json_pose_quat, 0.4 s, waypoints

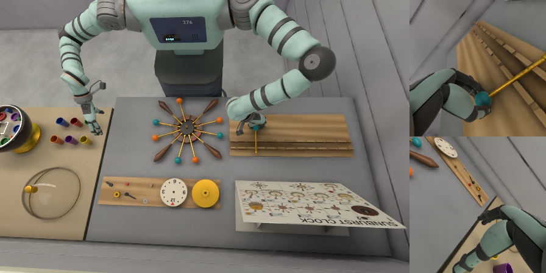R 380 -363 840, 0 -1 -100, 99 11 0, 81, tips 13 -10 103, 18 89 104, 3 90 105. L 359 308 765, 0 0 -100, 17 -99 0, 20, tips 13 -23 104, 20 -56 105, 5 -56 105. Base. Camera 731 146 1619, -35 -7 -93, -4 100 -6
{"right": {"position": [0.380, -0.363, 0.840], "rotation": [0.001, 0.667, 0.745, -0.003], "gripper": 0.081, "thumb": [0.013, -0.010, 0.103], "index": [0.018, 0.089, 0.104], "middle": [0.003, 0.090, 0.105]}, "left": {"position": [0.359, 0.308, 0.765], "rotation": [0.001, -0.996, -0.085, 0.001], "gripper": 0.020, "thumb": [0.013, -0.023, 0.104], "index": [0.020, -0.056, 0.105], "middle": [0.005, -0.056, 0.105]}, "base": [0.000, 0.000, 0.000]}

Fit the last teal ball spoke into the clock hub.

{"right": {"rotation": [0.002, 0.667, 0.745, 0.001]}, "left": {"position": [0.359, 0.308, 0.785], "rotation": [0.000, -0.996, -0.089, 0.000], "gripper": 0.005, "thumb": [0.015, -0.041, 0.098], "index": [0.018, -0.045, 0.102], "middle": [0.005, -0.047, 0.102]}}
